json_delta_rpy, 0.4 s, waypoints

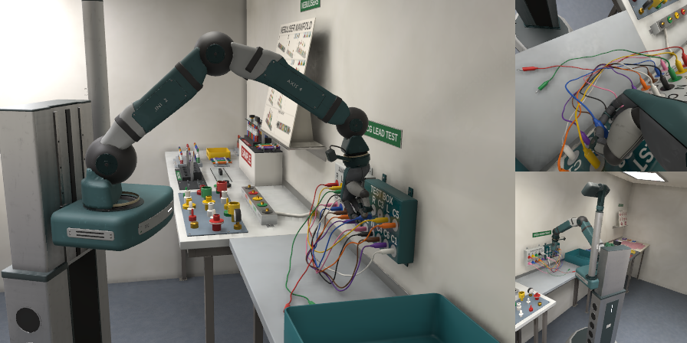R 641 140 184, 47 -46 -76, -37 68 -63, 1, tips 18 35 106, 19 56 107, 7 45 62. Base. Camera 652 -1091 575, -21 95 -22, 98 22 0

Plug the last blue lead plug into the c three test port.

{"arm": {"position": {"x": 8.5, "y": 4.2, "z": 0.8}, "rotation": {"roll": 0.0, "pitch": -0.1, "yaw": 0.0}, "grip": 0.00, "thumb": {"thumb_x": 0.3, "thumb_y": 6.5, "thumb_z": -3.0}, "index": {"index_x": 1.1, "index_y": -7.2, "index_z": -4.7}, "middle": {"middle_x": 0.0, "middle_y": 0.0, "middle_z": 0.8}}, "base": {"forward": -0.1, "left": 0.0, "turn_left": 0.0}}
